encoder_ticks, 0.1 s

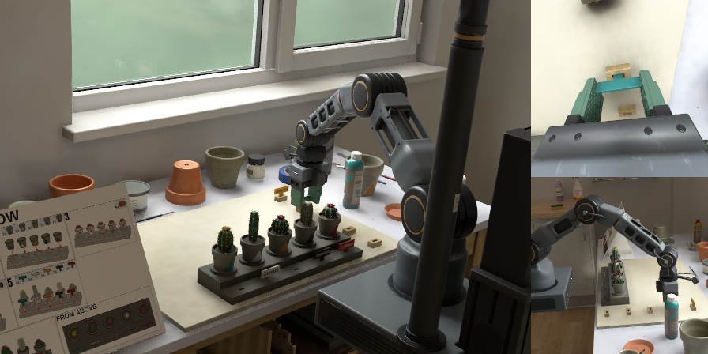R joints 18 52 76 1 51 -19, 596 -172 47, 3 0 -100, 1 -100 0, 51. Torso joints 434. Base. Camera -789 1238 846, 69 -63 -35, -65 -75 7
2253,2639,2910,2056,2623,1831,51,434,0,0,2048

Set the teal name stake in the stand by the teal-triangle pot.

2253,2631,2911,2056,2630,1831,41,434,0,0,2048
